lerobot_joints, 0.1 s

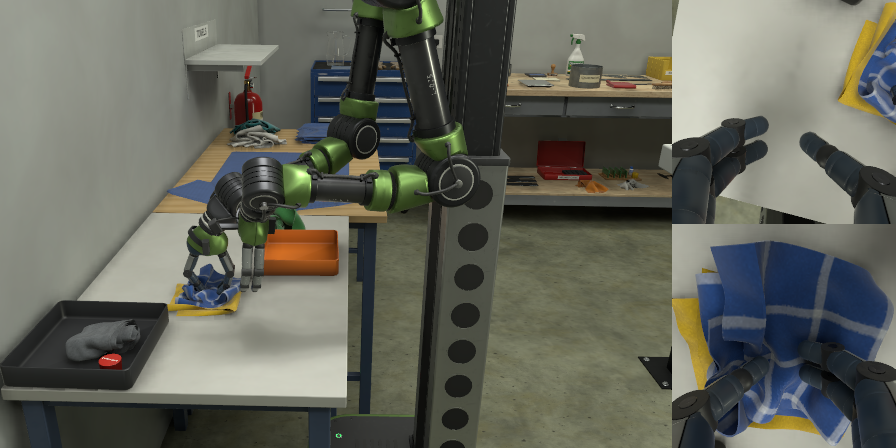R joints -40 3 80 -27 -52 -136, 450 38 25, -1 -1 -100, -99 -11 1, 24, tips 0 -21 146, 12 20 147, -12 20 147. L joints 14 -25 123 42 -91 90, 337 207 132, 12 0 -99, 24 -97 3, 26, tips 0 22 146, 12 -22 147, -12 -21 147. Torso joints 760. Base. Camera 161 1304 686, 0 -93 -37, -100 -1 1
{"right_j1.pos": -39.8, "right_j2.pos": 2.9, "right_j3.pos": 80.0, "right_j4.pos": -26.9, "right_j5.pos": -51.6, "right_j6.pos": -135.6, "right_grip.pos": 19, "right_thumb_x.pos": 0.0, "right_thumb_y.pos": -21.3, "right_thumb_z.pos": 145.5, "right_index_x.pos": 11.5, "right_index_y.pos": 20.0, "right_index_z.pos": 146.6, "right_middle_x.pos": -11.5, "right_middle_y.pos": 19.9, "right_middle_z.pos": 146.6, "left_j1.pos": 14.3, "left_j2.pos": -25.3, "left_j3.pos": 122.6, "left_j4.pos": 41.7, "left_j5.pos": -90.5, "left_j6.pos": 89.9, "left_grip.pos": 21, "left_thumb_x.pos": 0.0, "left_thumb_y.pos": 22.1, "left_thumb_z.pos": 145.5, "left_index_x.pos": 11.5, "left_index_y.pos": -21.5, "left_index_z.pos": 146.7, "left_middle_x.pos": -11.5, "left_middle_y.pos": -21.0, "left_middle_z.pos": 146.9, "t1.pos": 759.9, "forward.pos": 0.0, "left.pos": 0.0, "turn_left.pos": 0.0}

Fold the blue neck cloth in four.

{"right_j1.pos": -39.9, "right_j2.pos": 2.8, "right_j3.pos": 79.9, "right_j4.pos": -27.0, "right_j5.pos": -51.6, "right_j6.pos": -135.2, "right_grip.pos": 21, "right_thumb_x.pos": 0.0, "right_thumb_y.pos": -21.6, "right_thumb_z.pos": 145.6, "right_index_x.pos": 11.5, "right_index_y.pos": 21.7, "right_index_z.pos": 147.2, "right_middle_x.pos": -11.5, "right_middle_y.pos": 20.6, "right_middle_z.pos": 146.5, "left_j1.pos": 14.4, "left_j2.pos": -25.4, "left_j3.pos": 122.7, "left_j4.pos": 41.7, "left_j5.pos": -90.6, "left_j6.pos": 89.8, "left_grip.pos": 21, "left_thumb_x.pos": 0.0, "left_thumb_y.pos": 21.9, "left_thumb_z.pos": 145.5, "left_index_x.pos": 11.5, "left_index_y.pos": -21.4, "left_index_z.pos": 146.8, "left_middle_x.pos": -11.5, "left_middle_y.pos": -20.6, "left_middle_z.pos": 146.8, "t1.pos": 759.8, "forward.pos": -8.9, "left.pos": 0.3, "turn_left.pos": 0.0}
